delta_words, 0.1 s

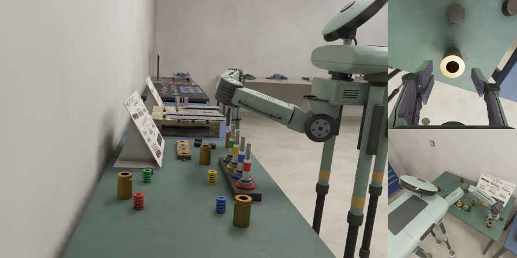R 207 364 1760, 0 100 0, -41 0 91, 62. Base. Camera 485, 1 22 98, 100 -5 0

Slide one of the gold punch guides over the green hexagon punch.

R right 1 down 27 B500500500
